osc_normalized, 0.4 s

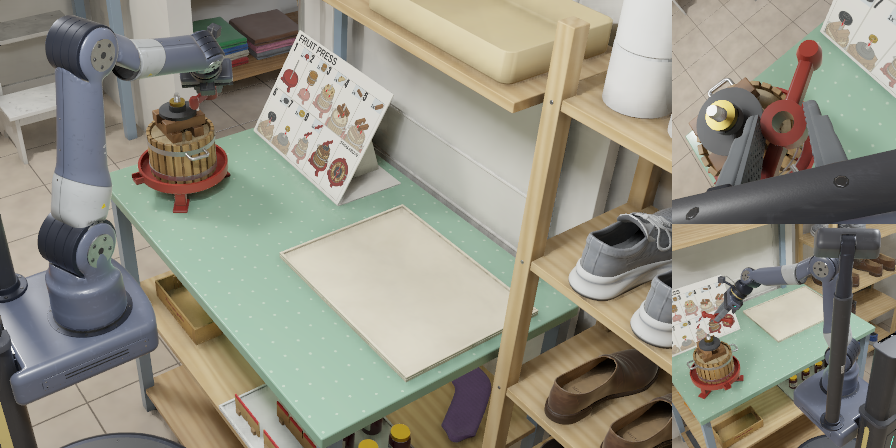R 498 296 1144, 33 61 -72, 89 -46 2, 35. Base. Camera -313 -1351 2093, 47 66 -59, 82 -57 2

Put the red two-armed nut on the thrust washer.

[-0.263, 0.378, -0.020, 0.000, 0.000, 0.197, 0.98, 0.000, 0.000, 0.000]
